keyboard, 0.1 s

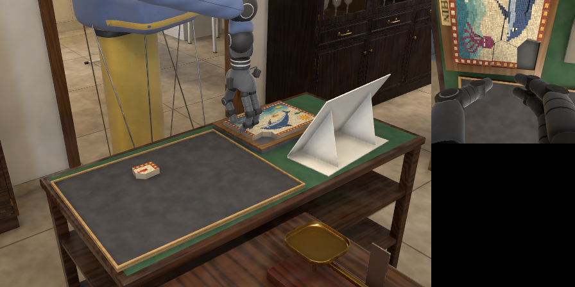R 65 628 1369, 0 100 0, 63 0 -78, 41, tips 0 -32 177, 15 31 178, -15 31 178. Camera 710, -1 46 89, 100 2 0

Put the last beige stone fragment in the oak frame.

> a21 s15
